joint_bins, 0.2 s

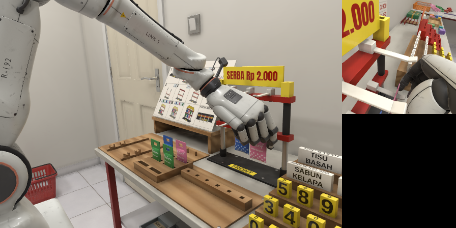R joints -2 13 109 -68 56 121, 682 -109 127, 44 2 -90, 0 -100 -3, 38, tips 22 25 176, 22 108 178, 9 62 105, -14 58 91, -31 56 83. Torso joints 382. Base. Camera 89 -515 376, 57 79 -22, 80 -60 -7

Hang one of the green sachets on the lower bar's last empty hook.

128 128 128 128 128 128 72 128 128 128 128 128 128 128 128 128 128 127 129 129 127 129 128 128 128 128
